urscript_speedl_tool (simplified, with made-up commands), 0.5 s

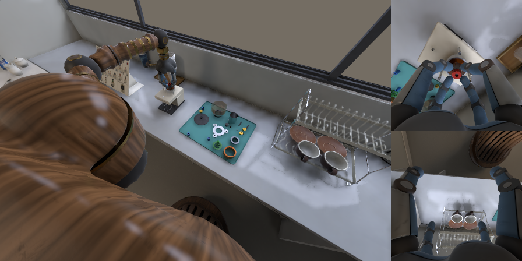R 574 349 -72, 0 100 0, -30 0 95, 195, tips 0 -110 179, 109 0 179, 0 109 179, -109 0 179. L -191 577 814, 0 100 0, -77 0 63, 33, tips 0 26 179, 26 0 179, 0 -26 178, -26 0 179. Base. Camera 1652, 0 82 57, 100 0 0

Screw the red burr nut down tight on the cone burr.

right: speedl(in_tool([0.000, 0.000, 0.000, 0.00, 0.00, 0.00]), a=5)
right: rq_move(0)
right: set_thumb([0.000, 0.000, 0.000])
right: set_index([0.000, 0.000, 0.000])
right: set_middle([0.000, 0.000, 0.000])
right: set_ring([0.000, 0.000, 0.000])
left: speedl(in_tool([0.001, 0.000, -0.001, 0.00, 0.00, -1.81]), a=5)
left: rq_move(211)
left: set_thumb([0.000, 0.000, 0.000])
left: set_index([0.000, 0.000, 0.000])
left: set_middle([0.000, 0.000, 0.000])
left: set_ring([0.000, 0.000, 0.000])
set_base([0.000, 0.000, 0.000])
